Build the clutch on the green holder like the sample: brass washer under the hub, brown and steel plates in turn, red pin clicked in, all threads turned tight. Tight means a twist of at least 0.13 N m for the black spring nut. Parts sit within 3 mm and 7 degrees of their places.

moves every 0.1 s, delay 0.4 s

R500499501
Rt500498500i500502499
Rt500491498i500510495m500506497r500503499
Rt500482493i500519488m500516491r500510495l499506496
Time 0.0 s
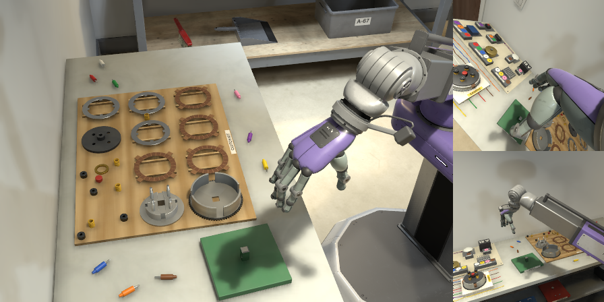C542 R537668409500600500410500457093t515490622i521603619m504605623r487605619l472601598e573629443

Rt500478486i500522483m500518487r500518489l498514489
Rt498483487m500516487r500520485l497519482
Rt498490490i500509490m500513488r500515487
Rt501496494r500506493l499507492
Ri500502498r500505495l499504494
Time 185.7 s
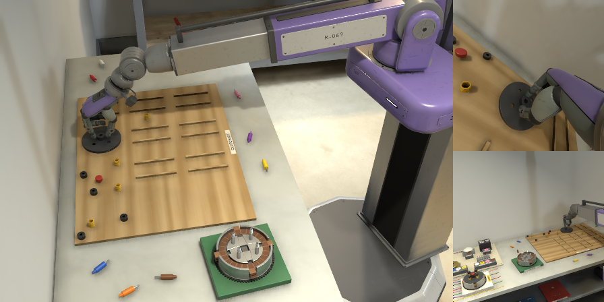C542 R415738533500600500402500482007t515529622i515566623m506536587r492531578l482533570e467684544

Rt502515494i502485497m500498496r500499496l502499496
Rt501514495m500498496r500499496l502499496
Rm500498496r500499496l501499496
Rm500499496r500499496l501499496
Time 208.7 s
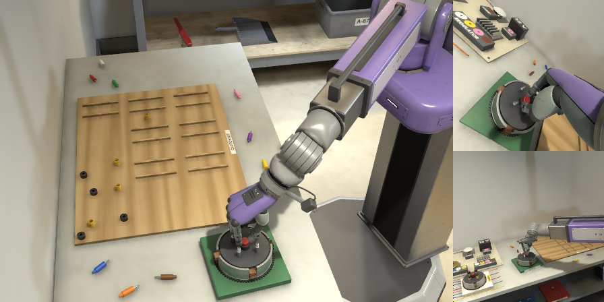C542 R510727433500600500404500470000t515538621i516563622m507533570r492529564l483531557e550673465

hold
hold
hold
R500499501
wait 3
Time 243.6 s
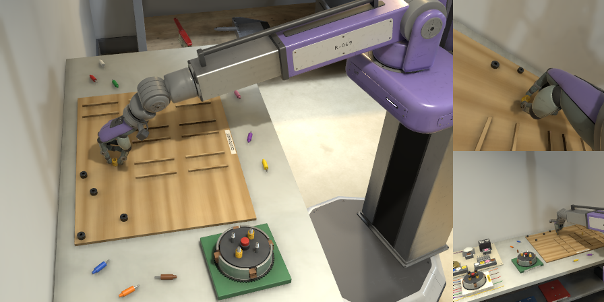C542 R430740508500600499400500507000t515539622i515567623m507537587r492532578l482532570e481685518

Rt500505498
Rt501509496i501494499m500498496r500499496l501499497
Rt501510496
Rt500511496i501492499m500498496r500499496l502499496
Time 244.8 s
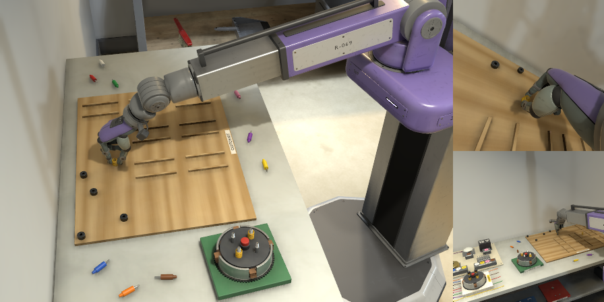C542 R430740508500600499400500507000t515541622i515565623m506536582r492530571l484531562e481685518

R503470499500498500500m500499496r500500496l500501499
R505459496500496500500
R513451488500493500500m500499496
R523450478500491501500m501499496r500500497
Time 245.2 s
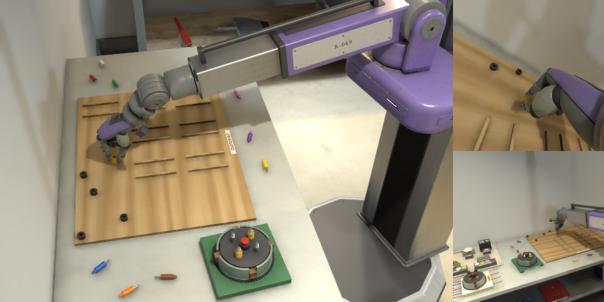C542 R430737508500600499400500507000t515541622i515565623m506536579r492528567l483530558e481683518

R535460467500488500500
R544474460500486500500m500499497
R549487455500485500500
R550495453500484500500m500499497
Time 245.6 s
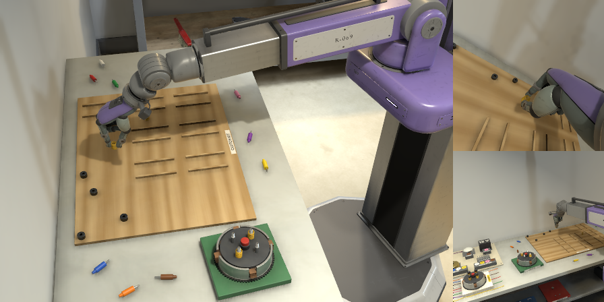C542 R433721505500600500400500500000t515541622i515565623m506535575r492528565l483531557e484671517

R551499452500483499500
R550500452499483499500
R551500452499483499500
R550500452499483500500
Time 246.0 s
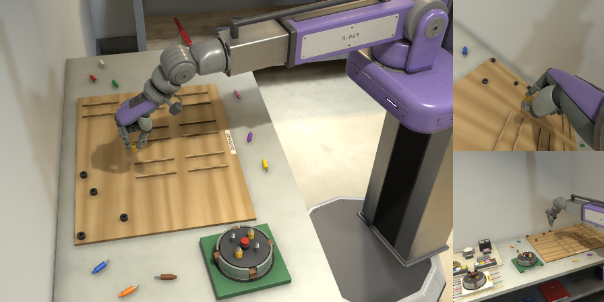C542 R450711489499600500402499482000t515541622i515565623m507534572r492528564l483531557e498661509

R551500452500483500500
R550500453499484499500
R550501452499485499500
R549502453499487499500
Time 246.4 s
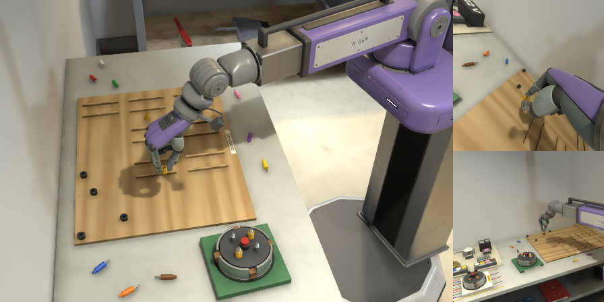C542 R467711472499600500407499463000t515541622i515565623m507533571r492528564l483531557e513661499

R547505456500489500500
R542509461499491499500
R529514473499494499500
R517517484499496499500
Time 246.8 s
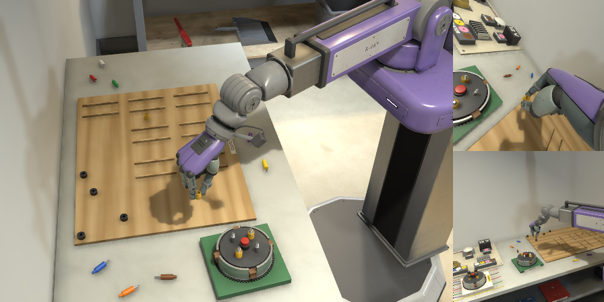C542 R488712451499600500419499442000t515541622i515565623m507533571r492528564l483531557e527661488

R507513494
R503506498t502510497m500499499
hold
R500500501
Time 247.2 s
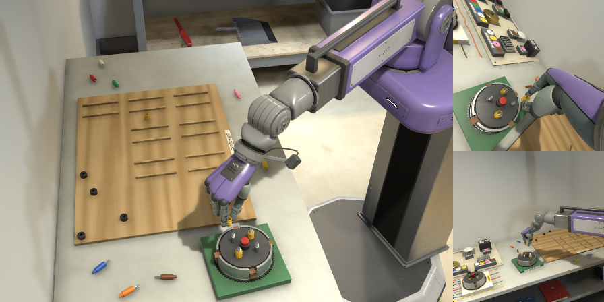C542 R503716437499600500425500434000t515541622i515565623m507533571r492528564l483531557e538664478

R500500501
hold
hold
hold
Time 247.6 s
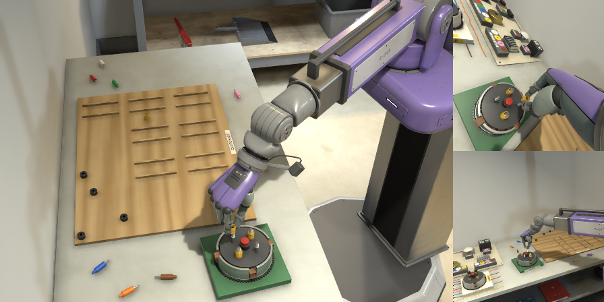C542 R504718436500600500426500433000t515541623i515565623m507533571r492528564l483531557e539667476

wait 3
R501500502
R501501504
R502503505
R501504504
R501505502
R500505501
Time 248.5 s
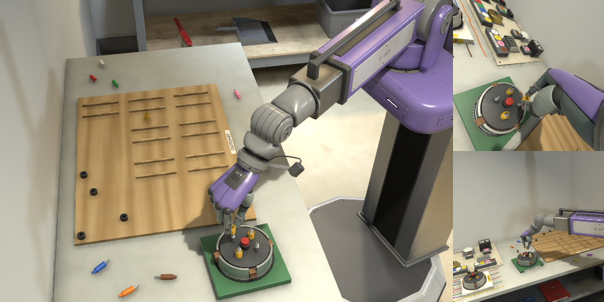C542 R504719436500600500426500433000t516541623i515565623m507533571r492528564l483531557e539667476

R500505501
R500505502
R500505502
R500505501
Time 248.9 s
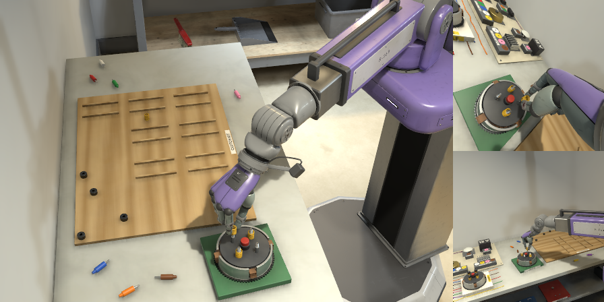C542 R505720437500600500426500433000t516541623i515565623m507533571r492528564l483531557e540669477

R500506501
R500506501
R500505501
R500505501
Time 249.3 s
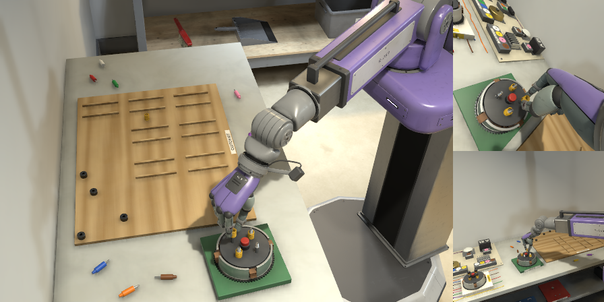C542 R505723437500600500426500433000t516541623i515565623m507533571r492528564l483531557e540671477

R500505501
R500506502
R500505502
hold
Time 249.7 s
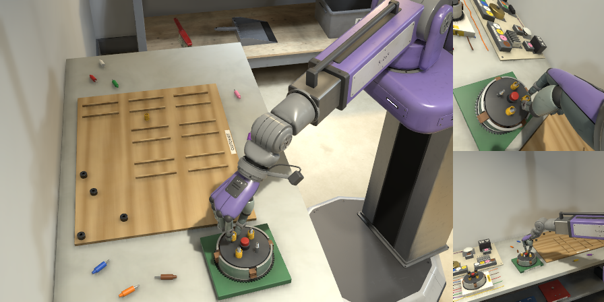C542 R505726437500600500426500433000t516541623i515565623m507533571r492528564l483531557e539673477

R500499501
hold
hold
hold
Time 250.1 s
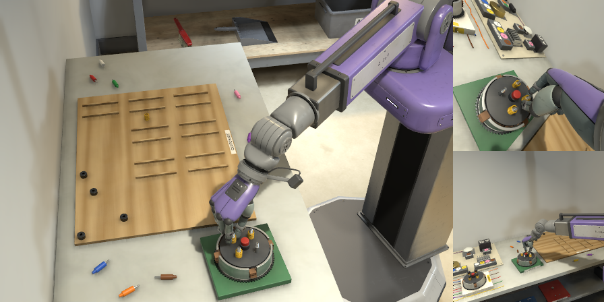C542 R505728437500600500426500433000t516541623i515565623m507533571r492528564l483531557e539675477

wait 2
Rt500507497i501495499r500500499
Rt500502499i500499500r500500499
R500499501t500499500i499500500m501500500r499500500l499500500
Ri500501500m500501500r499500500l500500499
Rt500499500m499500500r500500499l501500500
Rt500499500i500501500m499500500r501500500l501500500
Rt500496500i500503500
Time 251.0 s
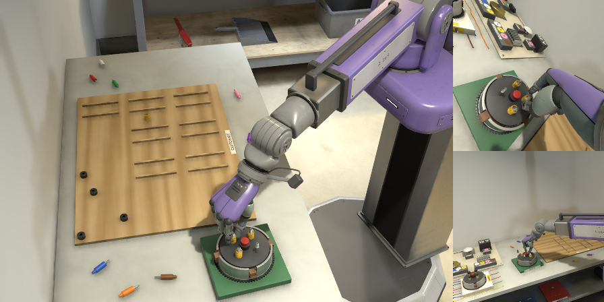C542 R505728437500600500426500433000t516541623i515566623m507533571r492528564l483531557e539674477

Rt500491499i500506500m500501503r500500503l500500505
Rt500487499i500507500m500500507r499501509
Ri500504500m500501507l500501507
Ri500501500m500500508l500501509
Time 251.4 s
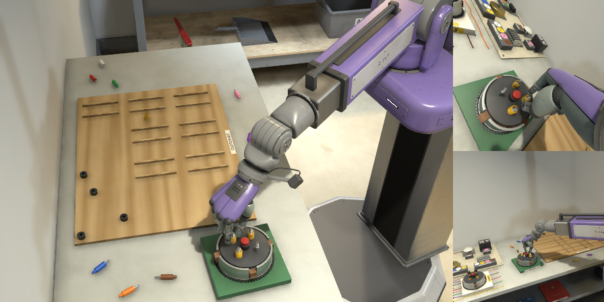C542 R505728437500600500426500433000t516539623i515567623m506533571r492528564l483531556e539674477

Ri500498500m500501506r499502506l500501509
Rm500502507l500500505
Ri500497500m500501503r500501502l500501503
Ri500497500m500501503r500501501l500501502
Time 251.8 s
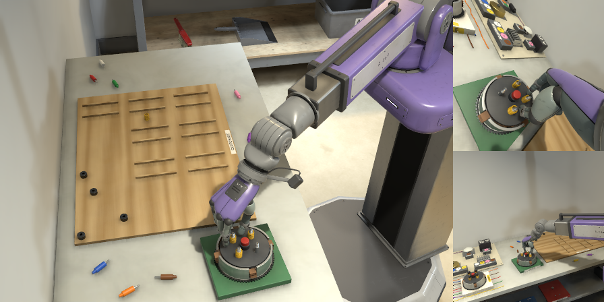C542 R505728437500600500426500433011t515528622i515574623m506534577r492529571l483531561e539674477

Rm500501502
R500497501
R500489501
R499479504
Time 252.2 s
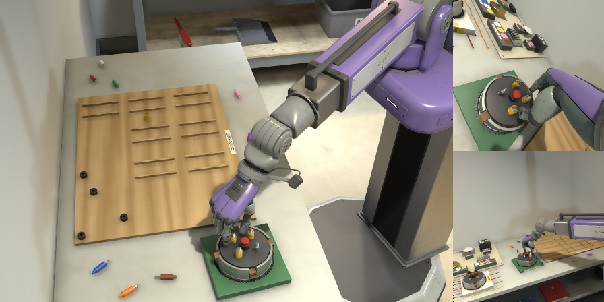C542 R505728437500600500426500433013t515526622i516572623m507535585r491531578l482532569e539674477

R494472514
R487470527
R479478543
R472486555
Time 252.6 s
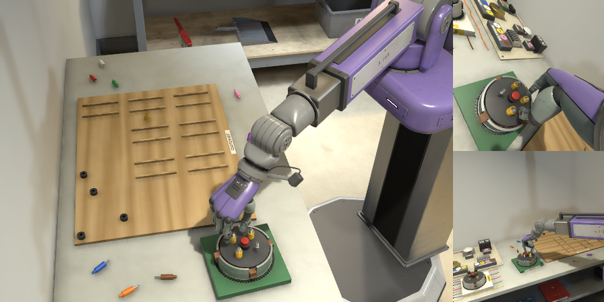C542 R504725437500600500426500433012t515526622i516569623m507536587r491532579l482533570e539673477

R469494561
R468497562
R468499562
R468499562501501500500
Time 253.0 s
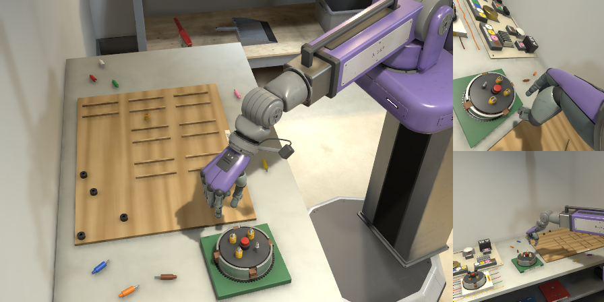C542 R500716446500600499426500433012t515526622i516569623m507536587r491532579l482533570e536665485

R468500562
R469500562
R469500562500501501500
R469499562
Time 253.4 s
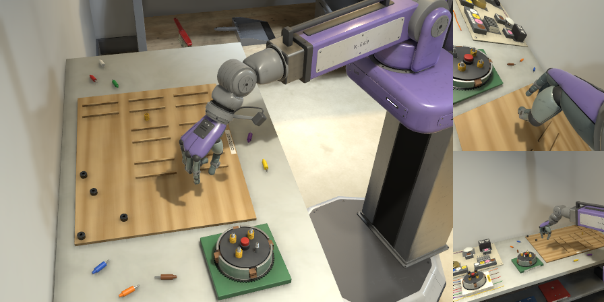C542 R486715473500600499426499433012t515526622i516569623m507536587r491532579l482533570e527664505

R469499561
R468499561501501500500
R469500561
R468499562
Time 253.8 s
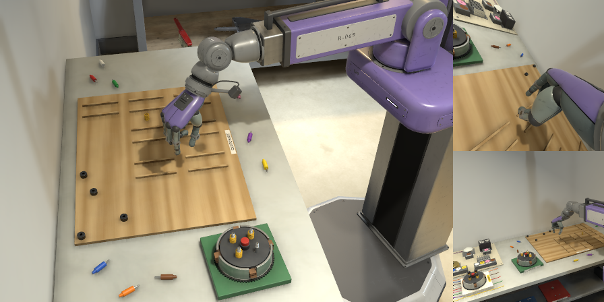C542 R475715494500600499426499433012t515526622i516569623m507536587r491532579l482533570e517664524

R469499561
R469500561
R469505561501501500500
R470511558
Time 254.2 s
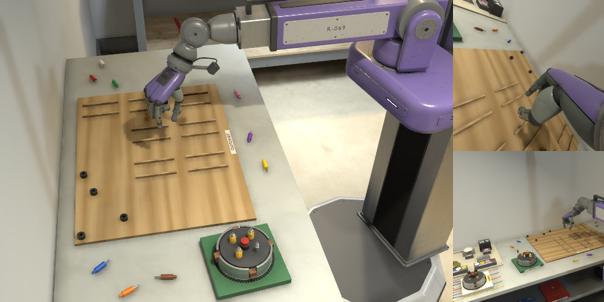C542 R461715521500600499425499434012t515526622i516569623m507536587r491532579l482533570e506664543

R475523549
R481531537
R490533521
R496527509
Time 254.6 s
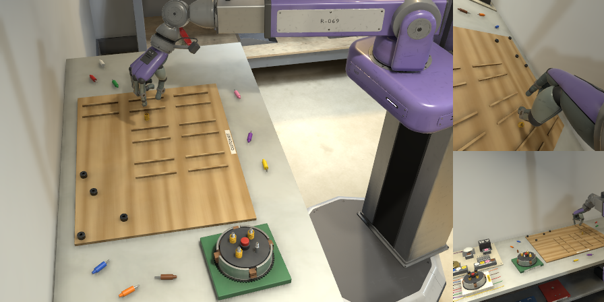C542 R451716542500600499425499434012t515526622i516569623m507536587r491532579l482533570e494665562

R500517503
hold
R501501500
hold
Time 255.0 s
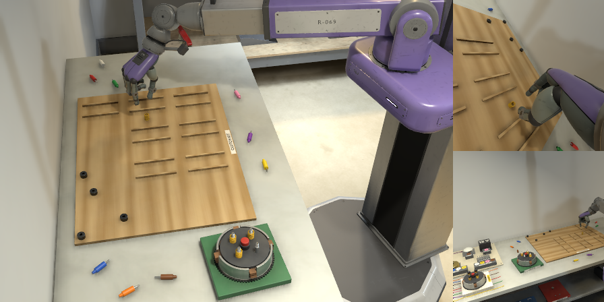C542 R442728558500600499425500434012t515526622i516569623m507536587r491532579l482533570e486674575

hold
hold
hold
hold
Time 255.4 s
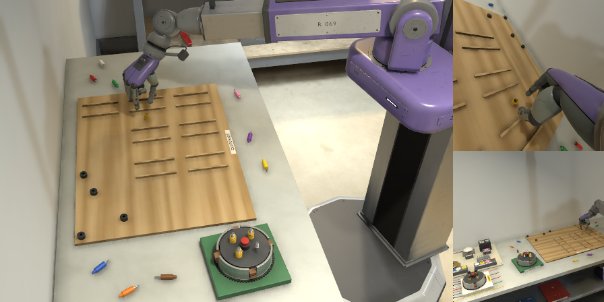C542 R442731558500600500424500435012t515526622i516569623m507536587r491532579l482533570e486677576

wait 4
R501500500
hold
hold
hold
R504508496
R506517492
R506521493
R503518496
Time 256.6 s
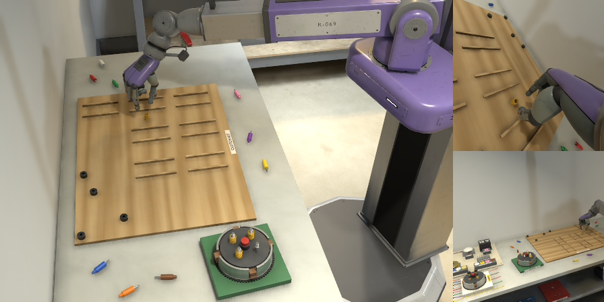C542 R442731558500600500424500435012t515526622i516569623m507536587r491532579l482533570e486678576

R501511499
hold
hold
hold
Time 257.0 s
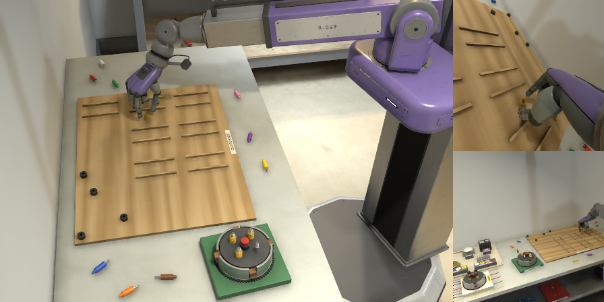C542 R444737556500600500424500435012t515526622i516569623m507536587r491532579l482533570e487682574

Rt500503500i500498500
Rt500505500i500496500
hold
Rt499504500i500496499
Rt499504500i500495499
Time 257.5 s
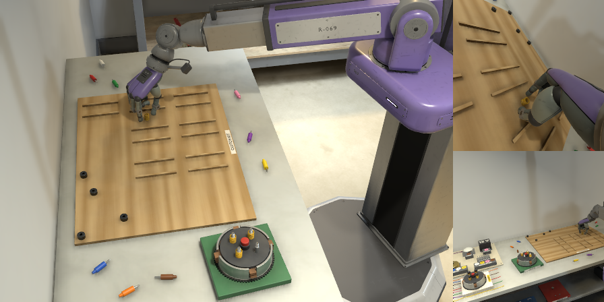C542 R444739556500600500424500435012t515526622i516569623m507536587r491532579l482533570e487685574

Rt500504500i500498500
Rt500504500i500501500
Rt500504500
Rt500504500i500498500
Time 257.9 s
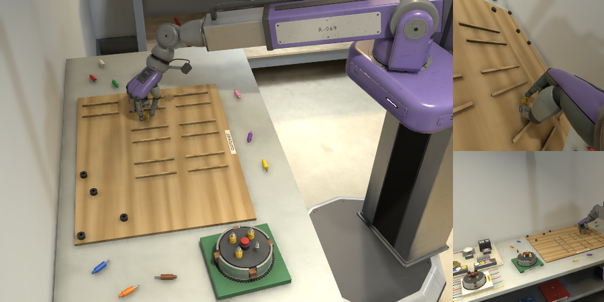C542 R444739555500600500424500435005t515531622i516565623m507536587r491532579l482533570e487685574

Rt500504500i501496499
Rt500504500i501495499
Rt500504498i500497499m500500499r500499499
Rt501508496i501493498m500498496r500499496l501499497
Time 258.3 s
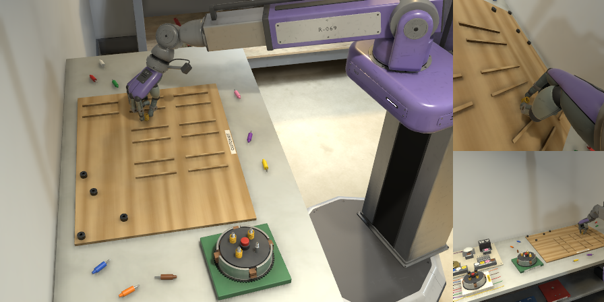C542 R444739555500600500424500435000t515536622i516564623m507536587r491532579l482533570e487685574

Rt501509496i501492499l501499496
Rt501508497m500498496r500499496
Ri501491498m500498496r500499496l501499496
Rm500498496r500499496l501500496
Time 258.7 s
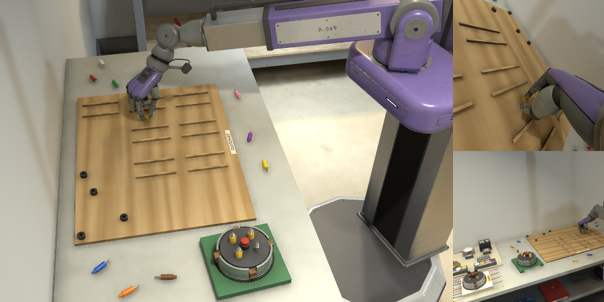C542 R444739555500600500424500435000t515537622i516563622m507536586r491531579l482532570e487685574

Rm500499496r500499496l501500496
Rm500499496r500499496l501500496
Rm500499496r500499496l501500496
R501497500m500499496r500499496l500500496
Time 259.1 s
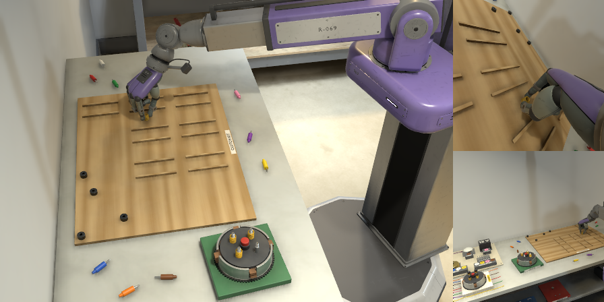C542 R444739555500600500424500435000t515538621i516562622m507534581r491530574l483531564e487685574

R501493500m500499496r500499496
R501487500m500499496r500500496
R501480500
R502468498m500500497r500500497
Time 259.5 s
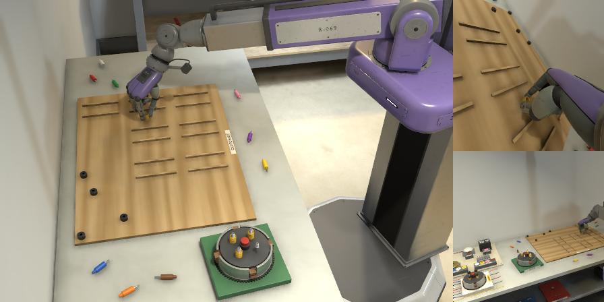C542 R444739555500600500424500435000t515538621i516562622m507533577r492529569l484531559e487685574

R504458493
R510450482
R518451470
R526462457
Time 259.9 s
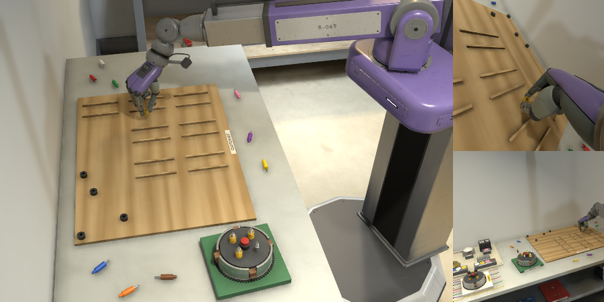C542 R444734555500600500424500435000t515538621i516562622m507532573r492529566l483531557e487681573

R531476448
R534489442
R535496441
R536500440
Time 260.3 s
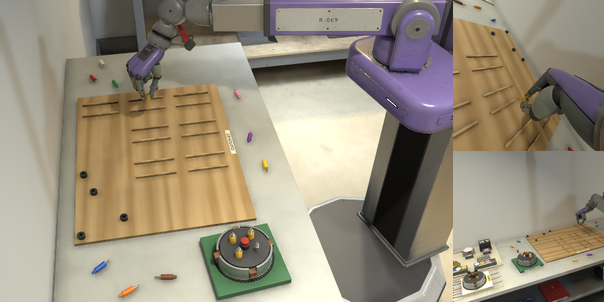C542 R449715547500600500424500435000t515538621i516562622m507532571r492528565l483531556e491666568

R535500440499499500500
R534499440
R534499441
R534500441
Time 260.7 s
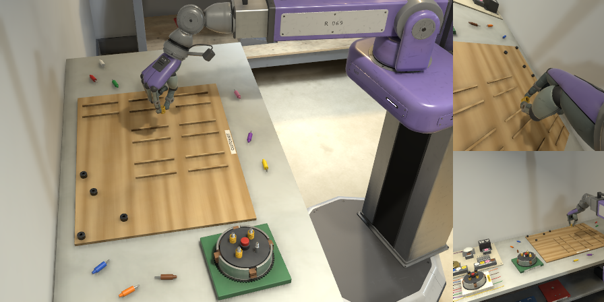C542 R460711527500600501424500435000t515538621i516562622m507532571r492528565l483531556e504661550

R535500440
R535499440
R535499441499499500500
R535499440
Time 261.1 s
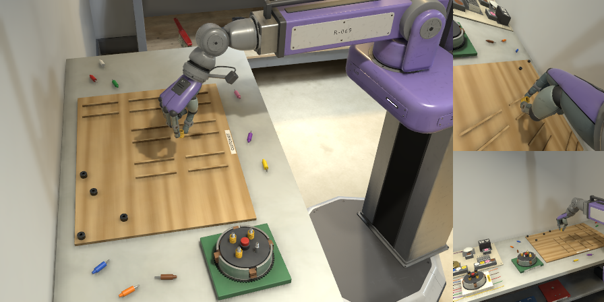C542 R475711501500600500425500434000t515538621i516562622m507532571r492528565l483531556e516661531

R535500441
R535499441
R535499442
R535499442499499499500
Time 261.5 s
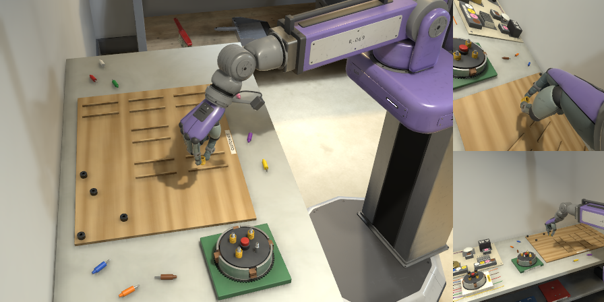C542 R489711477499600500425500434000t515538621i516562622m507532571r492528565l483531556e528661513

R535501443
R532504447
R529508453
R520514467
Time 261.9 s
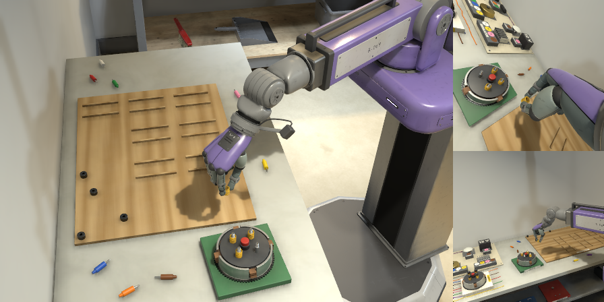C542 R502712453499600500425500434000t515538621i516562622m507532571r492528565l483531556e538661494

R512517481
R505513493
R502505498
hold
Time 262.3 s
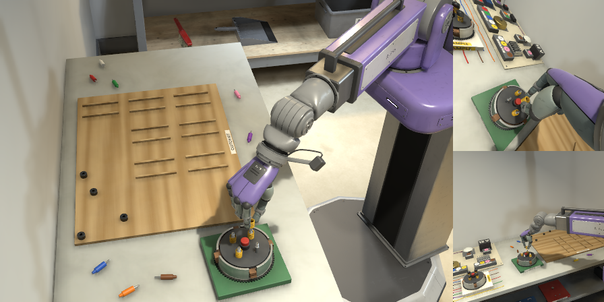C542 R514714433500600500426500433000t515538621i516562622m507532571r492528565l483531556e547663476

R500500501
hold
hold
hold
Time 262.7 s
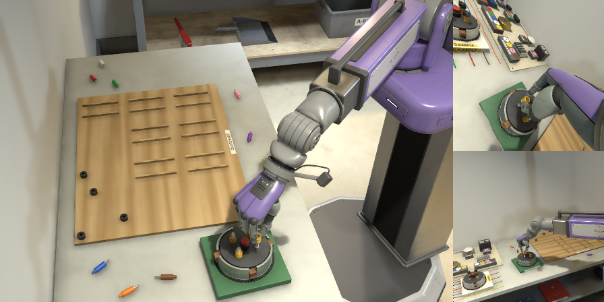C542 R517718429500600500426500433000t515538621i516562622m507532571r492528565l483531556e550667471

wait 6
R500499502
hold
hold
hold
R500500502
R501502503
R501504503
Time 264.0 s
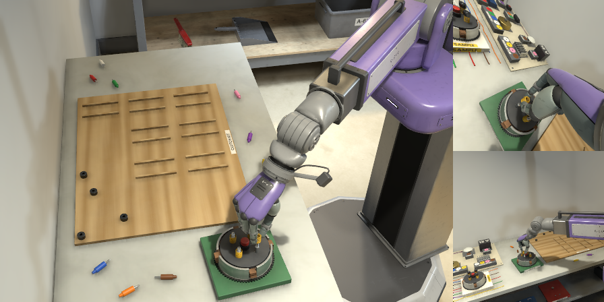C542 R517719429500600500426500433000t515538621i516562622m507532571r492528565l483531556e549667471

R501505502
R500505501
R500505501
R500505501
R500505501
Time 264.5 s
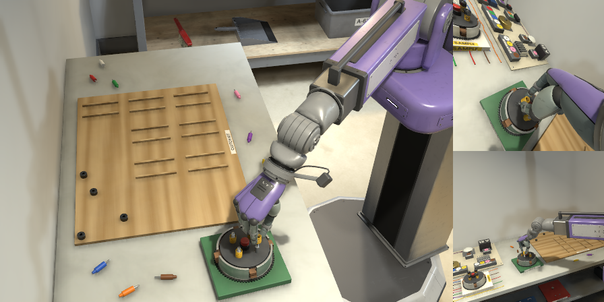C542 R517720430500600500426500433000t515538621i516562622m507532571r492528565l483531556e550668472

R500506501
R500506501
R500506501
R500505501
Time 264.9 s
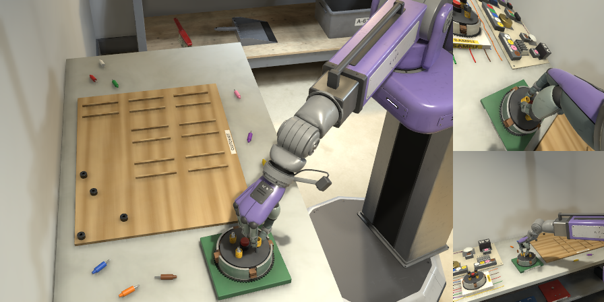C542 R517722430500600500426500433000t515538621i516562622m507532571r492528565l483531556e550670472

R500505501
R500505501
R500505501
R500505502
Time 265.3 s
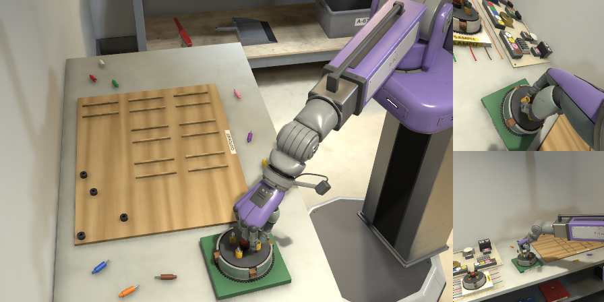C542 R517725430500600500426500433000t515538621i516562622m507532571r492528565l483531556e550672472

R500504502
hold
R500499501
hold
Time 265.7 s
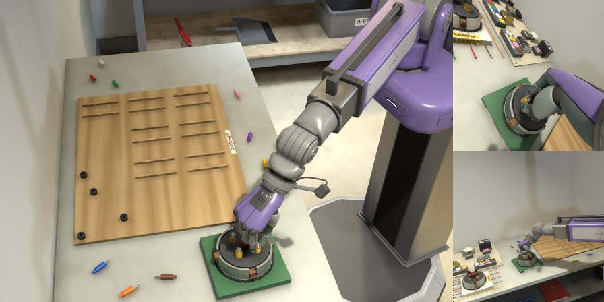C542 R517727430500600500426500433000t515538621i516562622m507532571r492528565l483531556e550674472

R500499501
hold
hold
hold
